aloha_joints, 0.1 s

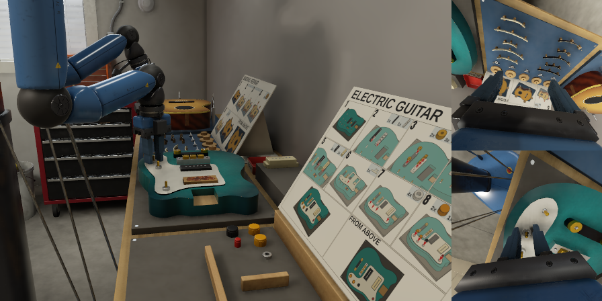R joints -42 -11 112 0 -101 105, 294 -24 941, 0 0 -100, 89 46 0, 27. L joints 21 -21 140 8 -98 -18, 352 286 1065, 37 0 -93, 0 100 0, 94. Torso joints 839. Base. Camera 151 -1036 1260, 32 90 -28, 94 -33 1
[0.361, -0.362, 2.440, 0.136, -1.717, -0.319, 1.00, -0.731, -0.186, 1.950, 0.001, -1.769, 1.825, 0.29, 0.839, 0.000, 0.000, 0.000]

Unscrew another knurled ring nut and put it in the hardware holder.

[0.361, -0.362, 2.440, 0.136, -1.717, -0.319, 1.00, -0.730, -0.186, 1.950, 0.001, -1.768, 2.016, 0.08, 0.839, 0.000, 0.000, 0.000]
